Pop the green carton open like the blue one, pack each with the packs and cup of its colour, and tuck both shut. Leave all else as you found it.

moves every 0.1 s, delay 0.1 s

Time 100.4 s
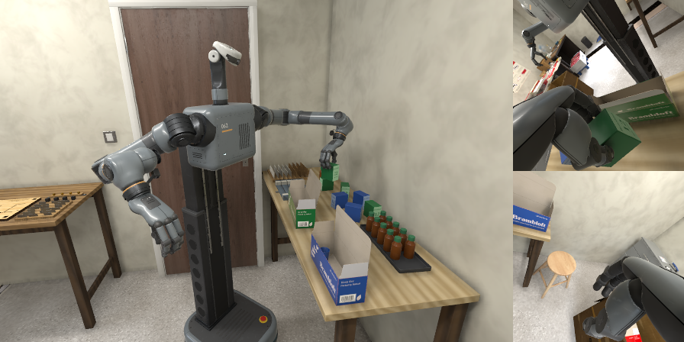C519 R436596396500600500585500447046t516516624i526578625m506578625r485578621e361571475 L586603571507599490585499553041t517484623i526426625m506427624r485428621e532549633

L486478454499500501500e513493493
L485479453e515500490
L483482452e516498489
L480486453e517492488
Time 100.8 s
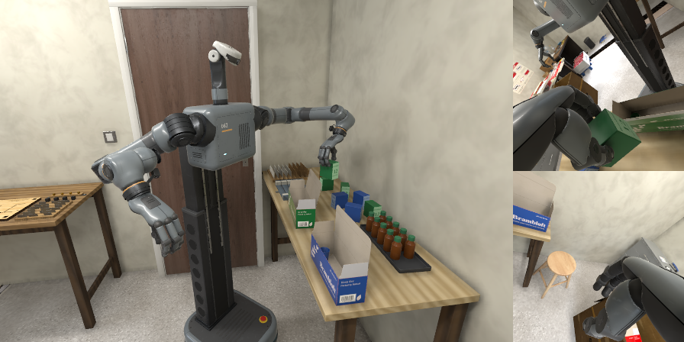C519 R436596396500600500585500447046t516516624i526578625m506578625r485578621e361570475 L579593551506599490585500553041t517484623i526426625m506427624r485428621e538546630

L477489453e517492488
L475492453e518499485
L474495453e519506483
L474498453e521512479
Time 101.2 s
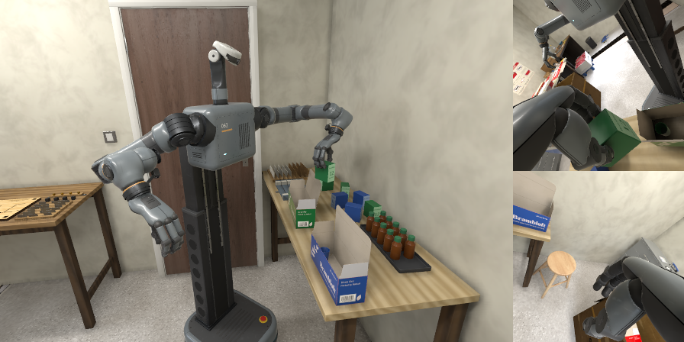C519 R436596396500600500585500447046t516516624i526578625m506578625r485578621e361570475 L568589531506599490585500553041t517484623i526426625m506427624r485428621e546544623

L474500453
L474500452499500499500
L474499452
L474498452
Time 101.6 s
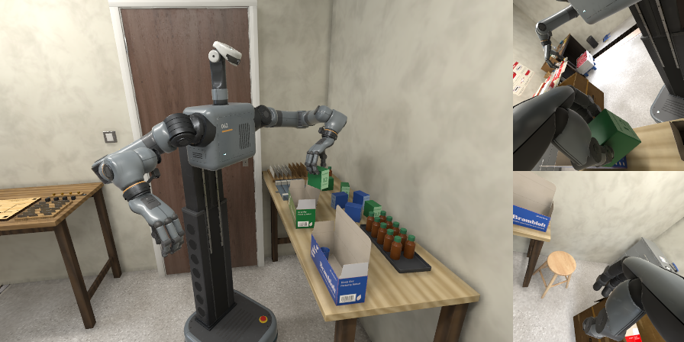C519 R436596396500600500585500447046t516516624i526578625m506578625r485578621e361571475 L556589511507599490585500553041t517484623i526426625m506427624r485428621e555551612

L475498451
L476497451
L477495451
L477494452
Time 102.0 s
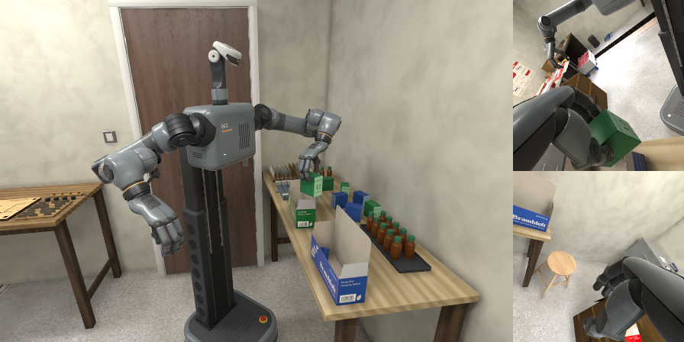C519 R436596396500600500585500447046t516516624i526578625m506578625r485578621e361571475 L545588490506599490585500553041t517484623i526426625m506427624r485428621e564560594

L481493459t502484497
L486492469
L493495483
L498498495
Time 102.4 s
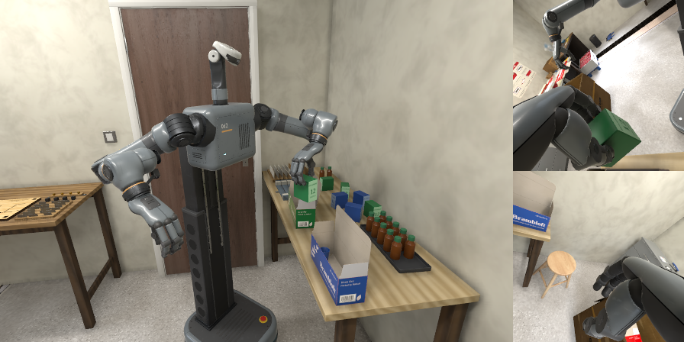C519 R436597395500600500585500447046t516516624i526578625m506578625r485578621e361570475 L537585474506599490585500553041t518483623i526426625m506427624r485428621e567562575

L500499500
hold
hold
hold
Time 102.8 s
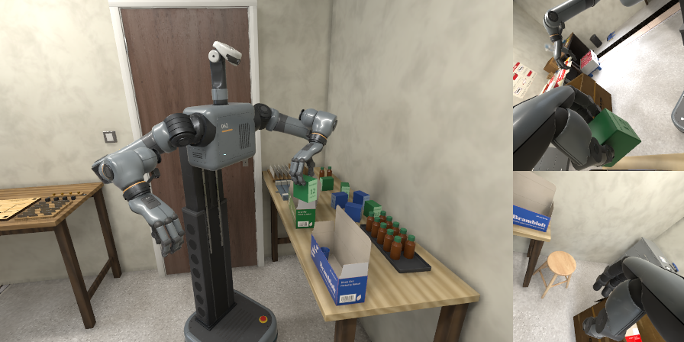C519 R436596396500600500585500447046t516516624i526578625m506578625r485578621e361571475 L537585474506599489585500553041t518483623i526426625m506427624r485428621e567562573

hold
L501500500
hold
hold
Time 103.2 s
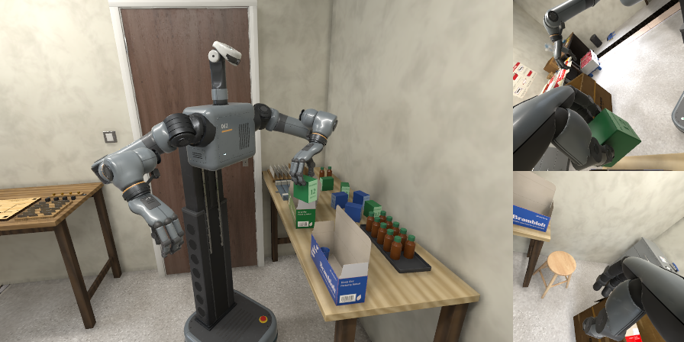C519 R436597395500600500585500447046t516516624i526578625m506578625r485578621e361571475 L538585474506599489585500553041t518483623i526426625m506427624r485428621e567562573

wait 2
B500500502
B500500508
B500500519
B500500530
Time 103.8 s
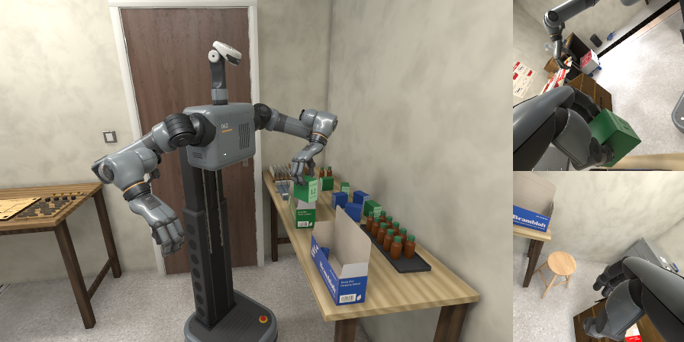C519 R437597395500600500585500448046t516516624i526578625m506578625r485578621e361571475 L538585474506599489585500553041t518483623i526426625m506427624r485428621e567562574

R502499501 B500500539
B500500546
L501499501 B500500553
Lt500485498i499510498r500502500 B500500560
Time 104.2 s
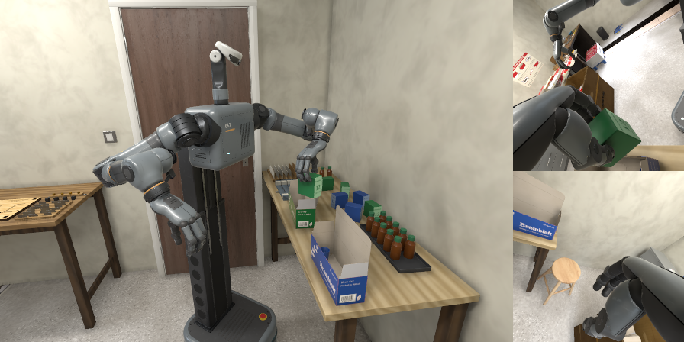C519 R453596395500600500590500457046t516516624i526578625m506578625r485578621e369571465 L544585485508599490578500562041t518483623i526426625m506427624r485428621e562562587

R500500500 L500499501 B500500566
B500500572
R501500501 L500500501 B500500576
L500500501 B500500579
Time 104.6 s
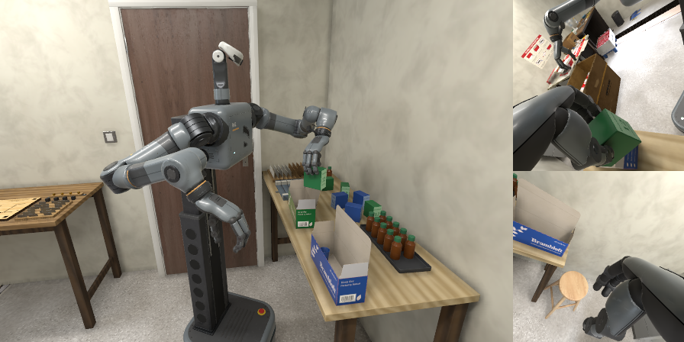C519 R480597398500600500597500476046t516516624i526578625m506578625r485578621e384571451 L553585504509599492565500576041t517484624i526426625m506427624r485428621e550562608

B500500581
B500500581
B500500581
B500500580
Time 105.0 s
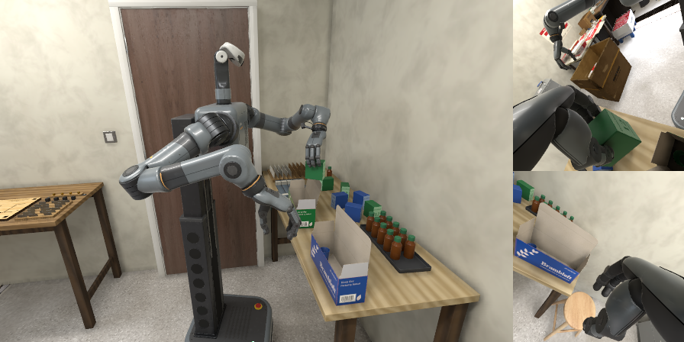C519 R513597410500600500600500500046t516516624i526578625m506578625r485578621e407571438 L557585531511599494544500590041t517484624i526426625m506427624r485428621e530562631

B500500577
B500500572
B500500567
B500500561
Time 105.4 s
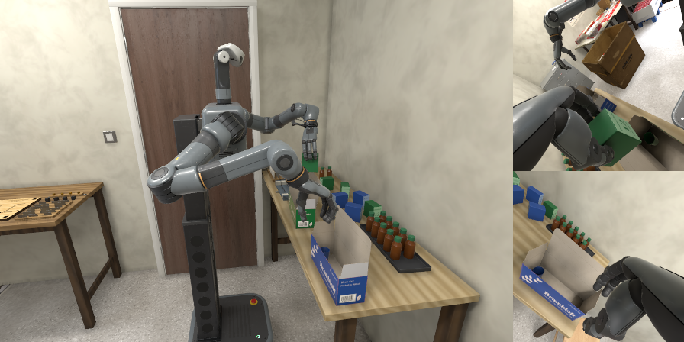C519 R540597429500600500597500523046t516516624i526578625m506578625r485578621e431571431 L556585556512599497522500597041t517484624i526426625m506427624r485428621e506562647

B500500554
R499500499 B500500546
L500499499501500500500 B500500538
B500500529
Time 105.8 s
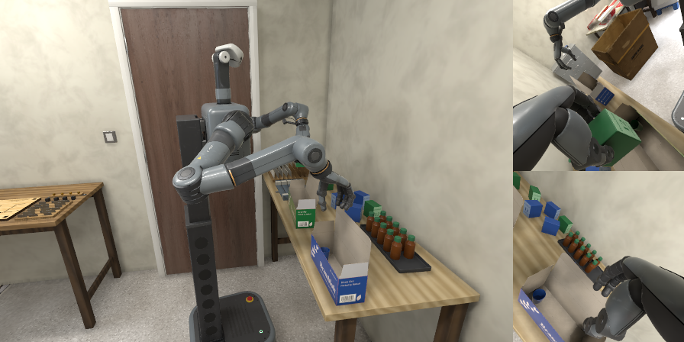C519 R557597446500600500592500539046t516516624i526578625m506578625r485578621e449571430 L551585574512599499506500600041t517484624i526426625m506427624r485428621e486562655

B500500520
R499500499 B500500510
R499500498 L500500499
hold
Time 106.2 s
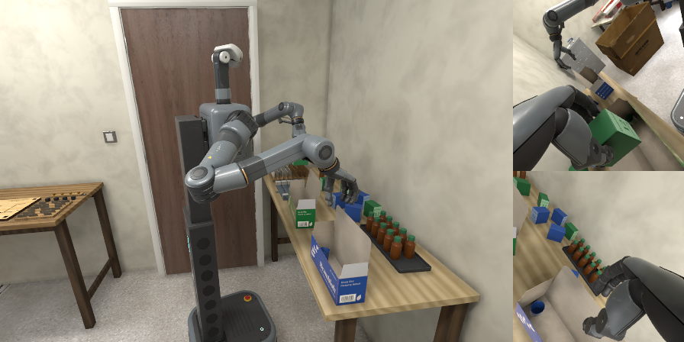C519 R563597453500600500589500545046t516516624i526578625m506578625r485578621e456571430 L548585581512599501499500600041t517484624i526426625m506427624r485428621e479562657

hold
hold
hold
Lt502484497i499509498
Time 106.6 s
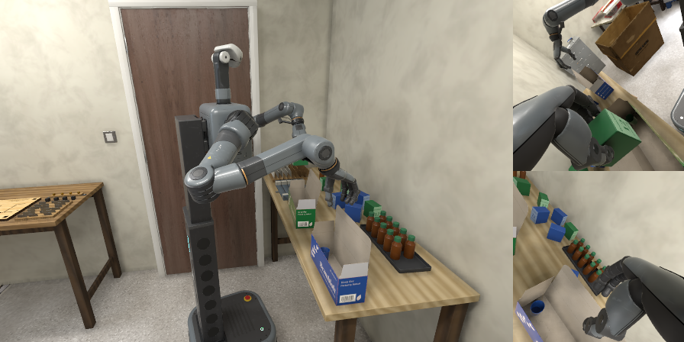C519 R562597453500600500589500545046t516516624i526578625m506578625r485578621e455571430 L548585580512599501499499600041t517484624i526426625m506427624r485428621e479562657

hold
hold
L499513501
L498528502
L497541503
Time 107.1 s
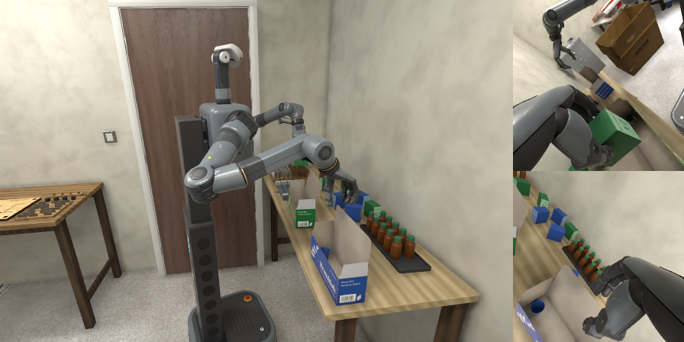C519 R562597452500600500589500545046t516516624i526578625m506578625r485578621e455571430 L548588580512599501499499600041t517483623i526426624m506427624r485428621e479563657

L497549503
L498553503500499500500
L501551502
L502543501
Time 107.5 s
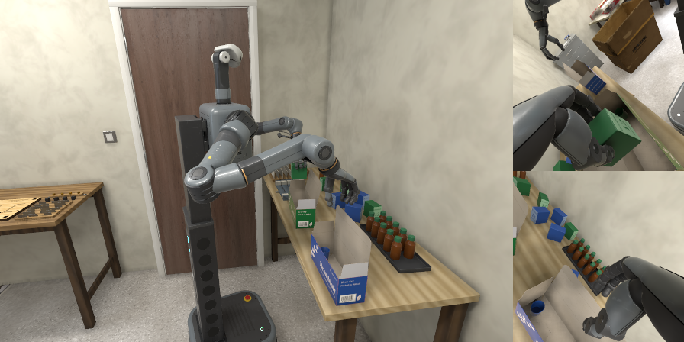C519 R562597453500600500589500545046t516516624i526578625m506578625r485578621e455571430 L548608582512599501498499600041t517483623i526426624m506427624r485428621e473571656

L503532501499499499500
L502517501
L500505501500500500500
hold
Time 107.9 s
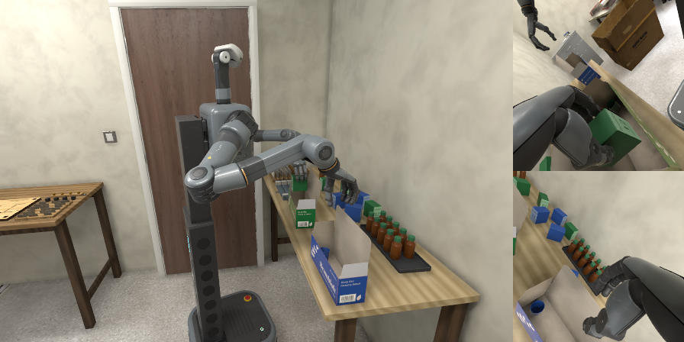C519 R562597453500600500589500545046t516516624i526578625m506578625r485578621e455571430 L549623582512599500497500600041t517483623i526426624m506427624r485428621e471576654

hold
L500499499
hold
hold
